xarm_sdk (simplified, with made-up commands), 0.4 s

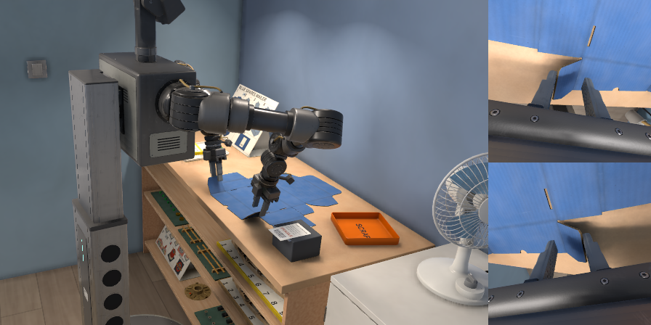R 411 -141 853, 0 29 -96, 0 -96 -29, 40. L 410 164 853, 0 -29 -96, 1 -96 29, 40. Base. Camera -500 -1391 1629, 52 77 -36, 84 -53 6
right.set_servo_cartesian([411.4, -140.6, 853.4, -162.9, -0.1, 0.2])
right.set_gripper_position(311)
left.set_servo_cartesian([410.2, 164.1, 853.3, 163.0, 0.3, 0.3])
left.set_gripper_position(306)
base.move(0.0, 0.0, 0.0)

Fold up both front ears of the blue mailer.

right.set_servo_cartesian([411.1, -100.4, 875.6, -155.1, 0.0, 0.2])
right.set_gripper_position(310)
left.set_servo_cartesian([410.9, 123.7, 876.1, 155.2, 0.5, 0.1])
base.move(0.1, 0.0, 0.0)
